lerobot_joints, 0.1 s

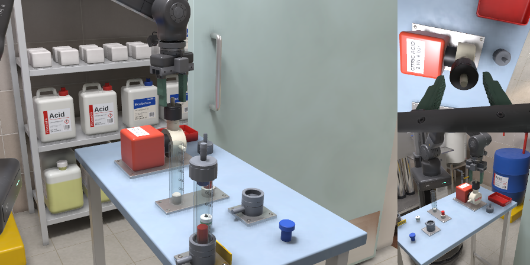R joints -20 35 80 1 64 76, 575 130 173, 0 0 -100, 83 56 0, 58. Torso joints 502. Camera 419 -1001 470, 19 93 -32, 98 -19 1
{"j1.pos": -20.4, "j2.pos": 35.3, "j3.pos": 79.9, "j4.pos": 0.6, "j5.pos": 63.9, "j6.pos": 76.1, "grip.pos": 52, "t1.pos": 501.7}

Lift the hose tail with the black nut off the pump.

{"j1.pos": -18.9, "j2.pos": 35.1, "j3.pos": 78.4, "j4.pos": 4.0, "j5.pos": 65.9, "j6.pos": 81.3, "grip.pos": 52, "t1.pos": 501.6}
